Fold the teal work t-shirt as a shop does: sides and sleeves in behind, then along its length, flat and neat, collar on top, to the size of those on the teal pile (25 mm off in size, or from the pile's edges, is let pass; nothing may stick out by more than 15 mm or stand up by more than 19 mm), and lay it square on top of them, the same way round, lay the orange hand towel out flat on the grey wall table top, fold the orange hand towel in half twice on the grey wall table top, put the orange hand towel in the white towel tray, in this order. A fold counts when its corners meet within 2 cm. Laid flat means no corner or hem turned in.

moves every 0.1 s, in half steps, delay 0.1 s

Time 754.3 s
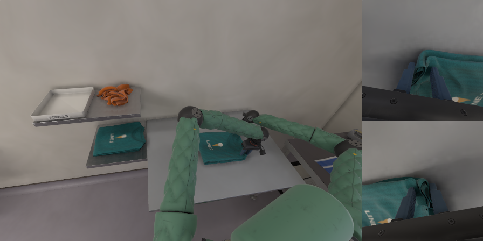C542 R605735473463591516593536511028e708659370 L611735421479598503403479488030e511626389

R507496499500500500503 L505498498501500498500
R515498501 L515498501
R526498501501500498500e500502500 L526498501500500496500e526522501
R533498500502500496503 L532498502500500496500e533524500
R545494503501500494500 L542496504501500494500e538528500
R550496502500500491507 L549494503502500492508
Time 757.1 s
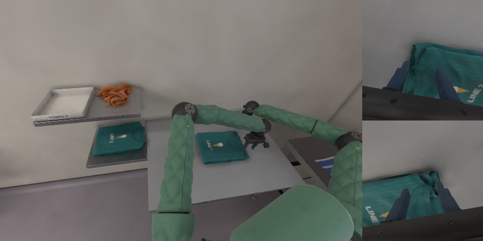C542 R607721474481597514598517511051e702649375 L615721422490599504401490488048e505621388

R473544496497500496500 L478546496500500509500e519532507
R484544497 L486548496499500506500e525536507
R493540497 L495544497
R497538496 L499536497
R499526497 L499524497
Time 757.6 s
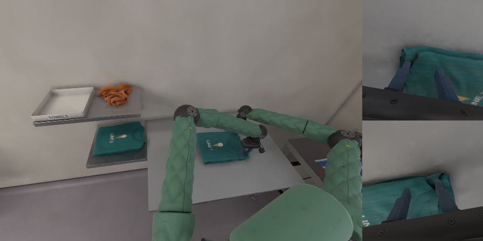C542 R603733473483598512598516511048e698652378 L611734422485599503402485488047e508626389

R497516496 L499516497
R497506496500500500497 L499508497
R499500497500500500496 L499500497500500500497
R499496497500500500508 L498496499500500500496
R499496497 L498496499500500500509
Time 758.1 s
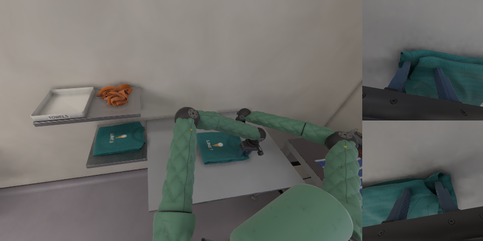C542 R603737473483598512598516511044e698653378 L611737422484599503402485488047e508628390

hold
hold
hold
hold
hold
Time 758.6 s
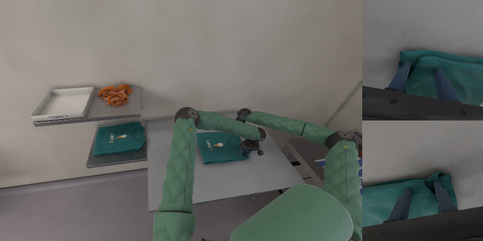C542 R603737473483598512598516511046e698653378 L611737422484599503402485488046e508628390

hold
R500496500500500500495 L499496497500500500494
R501496498500500500490 L501496498500500500490
R501496498 L503496499502500501490
R503496499500500500493 L504496497502500501490
R503496499 L502496496501500498492
R504496497500500500494 L501496498501500498490
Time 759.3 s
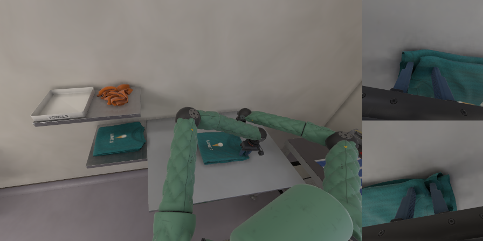C542 R603737474483598512598516511029e698653378 L612737422484599504402485488036e509628389

L500496500500500500490
R501494498500500500495 L503496499
R503496499 L504496497
R503496499501500498494 L504496497500500500490
R504496497 L501496498500500500490
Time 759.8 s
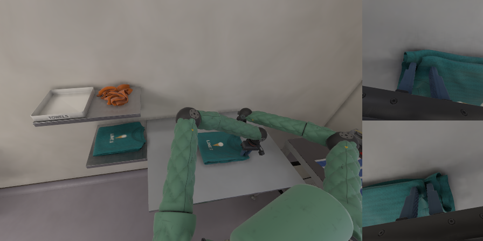C542 R604737474483598511598516511012e699653377 L613737422484599504402485488026e510629389

R502494496500500500496 L501496498500500500490
R503496499 L501496498500500500492
R503496499 L504496497
hold
hold
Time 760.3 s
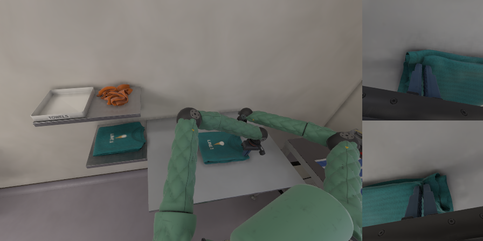C542 R605736474483598511598516511006e699653377 L614737422484599503402485488006e511629389

R497496496500500500495 L496496498501500498494
hold
hold
R498496499
hold
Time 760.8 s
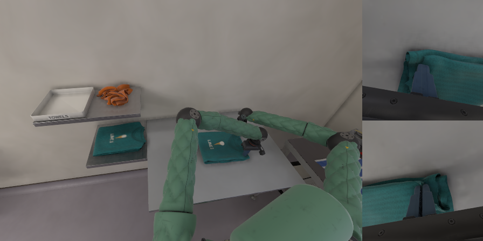C542 R605736474483598511598516511003e699653377 L613737422485599504402485488000e510629389

hold
hold
R499492497 L497492496
R497486496 L497486496e511506501
R497480496 L496480498
R497476496 L496476498
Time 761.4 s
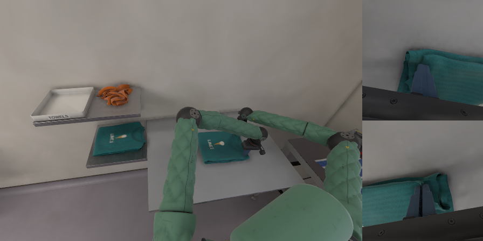C542 R605734474483598511598516511003e699653377 L613735422485599504402485488000e510627389

R496472498 L497472496
R496468498 L496470498
R496468498 L496470498
R498472499 L496474498
R498478499 L497478496
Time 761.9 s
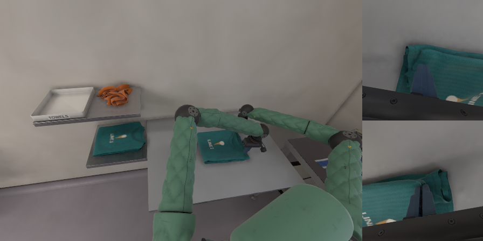C542 R605728474483598511598516511003e700650377 L613728422485599504402485488000e508624388

R499484497 L499486497
L499490497
hold
hold
hold
hold
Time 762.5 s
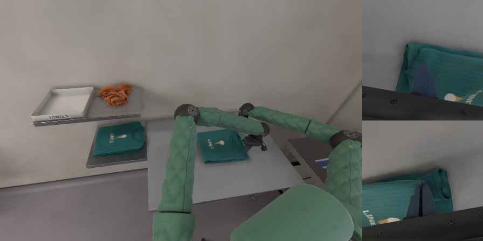C542 R605726474483598511598516511003e700650376 L613727422485599504402485488000e508623388

L497498496500500500510
L497500496500500500519
L495504496e513510502
L494506493500500500533e512516503
L494508493e509520504
L494514493500500500508e508526506
L495520496
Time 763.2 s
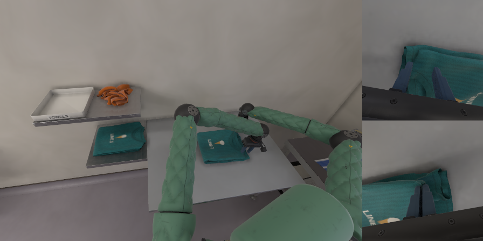C542 R605726474483598511598516511003e700650376 L612729421485599503402485488046e508623388

L497528496
L499530497
L499528497
L499522497
L498514499
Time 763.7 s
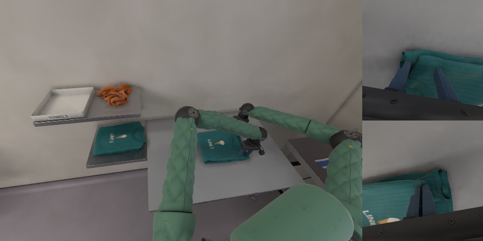C542 R605726474483598511598516511003e700650376 L612737421484599503402485488046e509628390

L498504499
hold
hold
hold
L499496497500500500494
L501496498500500500490
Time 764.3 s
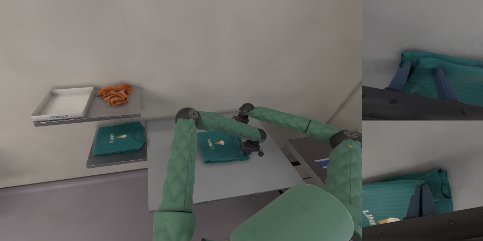C542 R605726474483598511598516511003e700650376 L612738421484599503402485488046e509629390

L501496498500500500490
L501496498500500500492
L501496498
L501496498502500501495
L501496498
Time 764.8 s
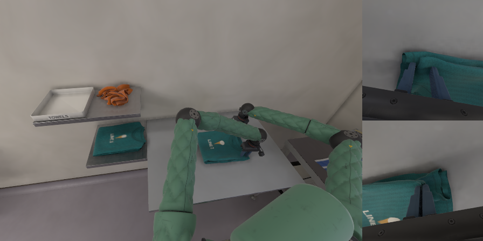C542 R605726474483598511598516511003e700650376 L612738421484599503402485488023e510629390

L501496498501500498494
L501498498
L501498498500500500494
hold
L503496499500500500496
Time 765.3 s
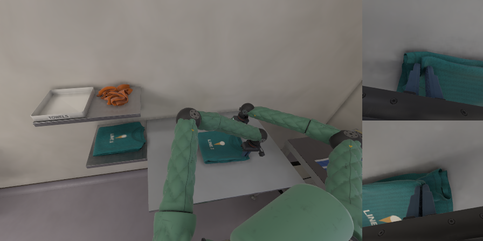C542 R605726474483598511598516511003e700650376 L613738421484599504402485488011e510629390

hold
L502496496
L500498496500500500495
hold
L496496498
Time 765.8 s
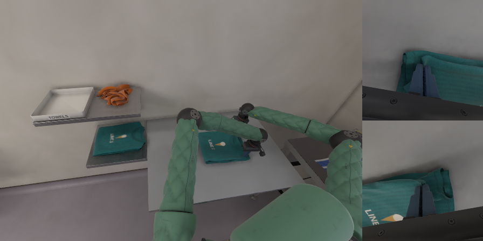C542 R605726474483598511598516511003e700650376 L614738421484599503402485488002e511630390

Le511510501
hold
L499498497
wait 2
L499494497
L499490497
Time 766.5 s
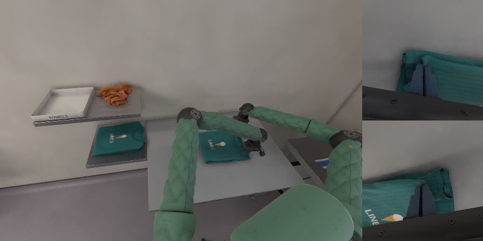C542 R605726474483598511598516511003e700650376 L613738421484599503402485488002e511628389

L497484496
L496480498
L496474498
L496472498
L496470498
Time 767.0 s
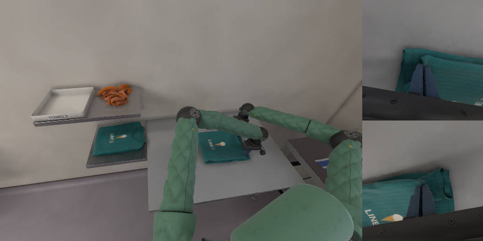C542 R605726474483598511598516511003e700650376 L613734421484599504402485488002e509626389

L495470497
L497474496
L497478496
L499482497e509504500
L498486499
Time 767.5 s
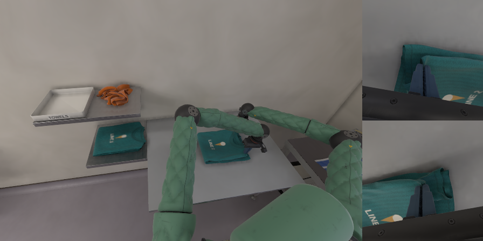C542 R605726474483598511598516511003e700650376 L613728421484599503402485488002e508623388

L499492497
hold
hold
R501492498 L501494498
R505490498 L505490498
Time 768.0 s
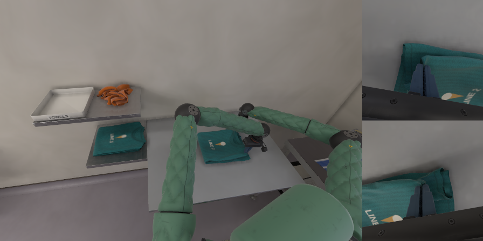C542 R605726474483598511598516511003e700650376 L613727421484599503402485488002e508622388

R511486501 L512486499
R515484501 L515484501
R521480503 L522480501
R523478502 L523478502
R522480501 L522480501
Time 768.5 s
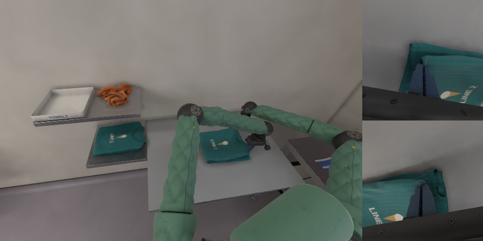C542 R610722475483598511598516511003e702649374 L618723422484599503402485488002e512622388

R517482501 L517482501
R513484502 L512486499
R507488499 L507490499
R504492497
hold
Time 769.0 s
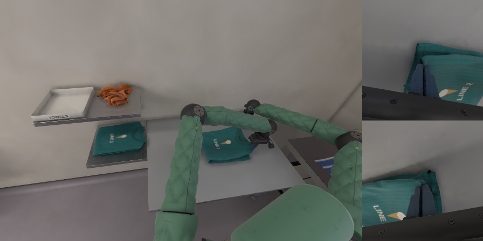C542 R613720475483598511598516511003e704648373 L621721422484599503402485488002e515622387

L499496497
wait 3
R501498498 L501500498
R504502500 L504504500e520516500
R509508500 L509510500
R513514500 L513512500
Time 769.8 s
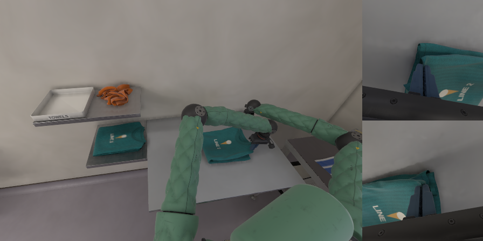C542 R614721476483598511598516511003e704649373 L622722423484599503402485488002e517622387

R515518501e496514505 L516518499
R517522501e496510503 L517522501
R516524499e496516505 L515526501
R515526501 L513526500
R513526502 L513526500
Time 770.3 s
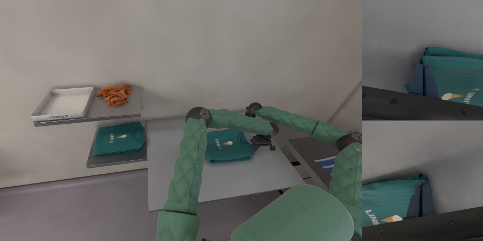C542 R619728476483598511598516511003e706651372 L627729423484599503402485488002e522627387

R512526499 L511528501
R509522500 L507524499
R507518499 L505518498
R503514499 L504514497
R501508498 L501510498
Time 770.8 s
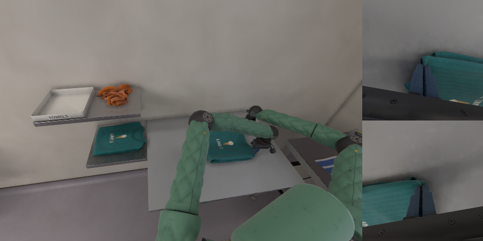C542 R621734477483598511598516511003e706654371 L629735423484599503402485488002e525632388

R499502497
R499498497
L499496497
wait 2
R499496497501500498510 L498496499500500500510
R499496497501500498504 L499496497500500500504
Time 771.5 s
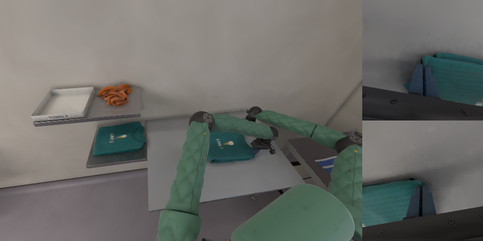C542 R622735477483598511598516511003e706654371 L630736424484599503402485488002e525633388

R499494497500500500506 L499496497500500500506
L499496497
R501496498502500501508 L501496498501500498512
R501496498
R501494498500500500504 L501494498500500500505
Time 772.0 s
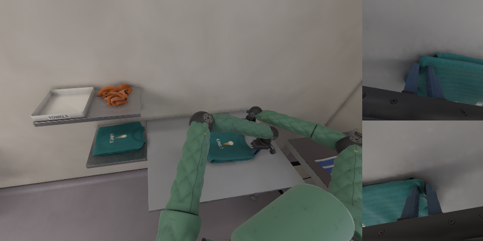C542 R622735477483598512598516511015e707654371 L630736424485599503402485488015e525633388

R501494498
R501494498500500500503 L501494498
hold
hold
R499496497 L499496497
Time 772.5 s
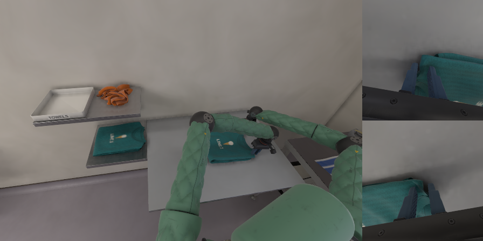C542 R622735477483598512598516511022e707654371 L630736424484599503402485488020e525633388

L499496497502500501503
hold
hold
hold
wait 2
R509494500 L509496500e521518497
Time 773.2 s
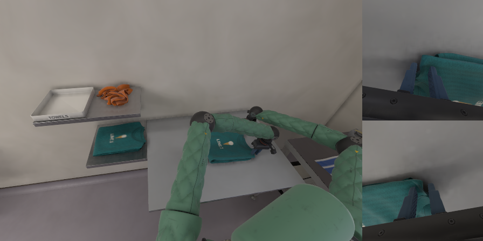C542 R623735477483598512598516511022e707654371 L631736424484599504402485488023e526633388

R520490500501500498506 L520492500501500498505e531516495
R522476500 L522476500500500496500
R513460500500500496511 L513460500500500496505
R499438497502500492500 L498440499501500494500
R484424497501500489505e480468515 L485426495502502492505e473476501
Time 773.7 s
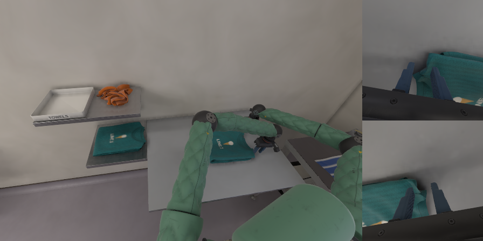C542 R627727477486598512598513512033e708651369 L635728424487599504402488488032e526629387

R471422495502500490500e475466519 L471422495502504490500e459472503
R461428493502500492503 L461428493502506492504e453472502
R452444489502500492500 L448442493501508494500e445476503
R439454489503500495503 L439454489503510495500
R431462487503500495500 L430462489502510496500
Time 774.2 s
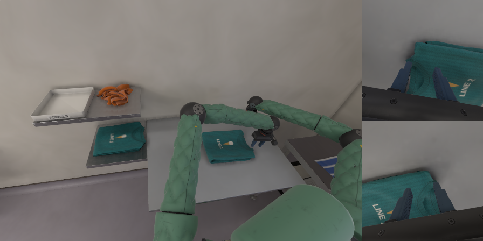C542 R616711476493599514599506512044e703642373 L623712423494600507400495494041e509617387

R431464487 L426466489501510498505
R425466485502500496500 L424466488501508498500e428490499
R427468485502500496504 L426468487502506496500e431488496
R425468485502500496500 L425468486502506496500e428486493
R427468485502500496500 L424470488501506498503e428492493
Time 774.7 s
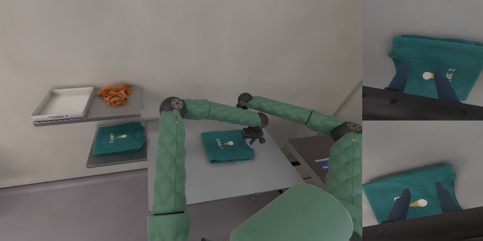C542 R597703473496599516599502512048e693637380 L604704420498600509400498501046e488610385

R434474484 L432472490501506498500e439498493
R446478488503500499500 L444478491e452504495
R460484490 L460484492500504500500e464506496
R472486493501500498503 L474488494e478508500
R485492495 L485492495500502500500e489512504
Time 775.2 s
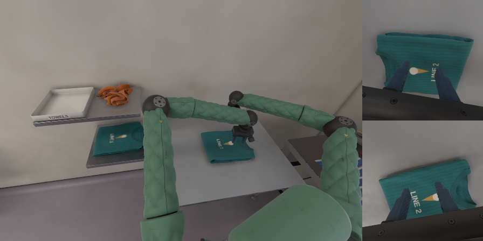C542 R585699470498599517599500511048e686633384 L591700419499600509400499505049e474607382

Le500512504
hold
hold
hold
hold
L497496496500504500500
